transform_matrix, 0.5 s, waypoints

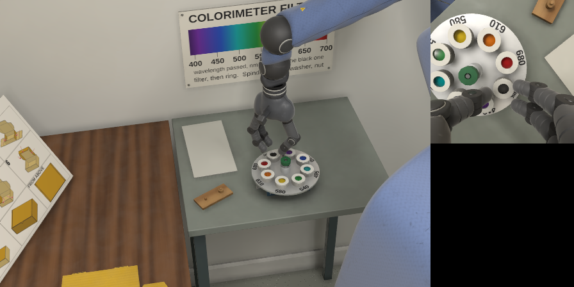R 693 -43 94, 0 0 -100, 88 48 0, 27, tips 0 -26 176, 15 24 177, -15 24 178. Camera -438 681 1226, 69 -33 -64, -47 -88 -5
matrix: -0.476 0.880 0.004 0.693 0.880 0.476 -0.001 -0.043 -0.003 0.003 -1.000 0.094; gripper: 0.027; thumb: 0.000 -0.026 0.176; index: 0.015 0.024 0.177; middle: -0.015 0.024 0.178

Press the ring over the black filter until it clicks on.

matrix: -0.476 0.880 0.003 0.693 0.880 0.476 -0.001 -0.043 -0.003 0.002 -1.000 0.093; gripper: 0.012; thumb: 0.000 -0.018 0.177; index: 0.015 0.015 0.178; middle: -0.015 0.015 0.178
